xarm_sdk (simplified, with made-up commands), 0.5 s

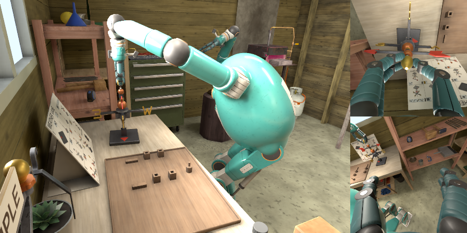R 285 -295 361, 70 51 -50, 48 -85 -21, 126, tips 0 -75 146, 12 74 147, -12 74 147. L 532 371 279, 0 0 -100, -50 87 0, 15, tips 0 15 145, 12 -16 146, -12 -18 146. Base. Camera 20 1261 525, 26 -89 -37, -96 -29 2
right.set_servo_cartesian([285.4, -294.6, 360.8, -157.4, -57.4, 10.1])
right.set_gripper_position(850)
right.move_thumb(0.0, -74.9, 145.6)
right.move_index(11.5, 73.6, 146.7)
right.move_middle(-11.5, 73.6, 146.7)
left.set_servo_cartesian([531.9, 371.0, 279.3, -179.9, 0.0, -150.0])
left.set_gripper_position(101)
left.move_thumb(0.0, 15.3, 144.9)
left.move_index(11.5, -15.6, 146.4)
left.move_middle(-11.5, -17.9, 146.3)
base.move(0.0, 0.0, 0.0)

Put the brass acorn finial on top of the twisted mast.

right.set_servo_cartesian([285.4, -294.7, 360.8, -157.4, -57.4, 10.1])
left.set_servo_cartesian([531.9, 370.9, 273.8, -179.9, 0.0, -149.9])
left.set_gripper_position(0)
left.move_thumb(0.0, -4.6, 135.1)
left.move_index(11.5, 0.4, 139.8)
left.move_middle(-11.5, 0.0, 139.3)
base.move(-0.1, -0.2, 0.0)
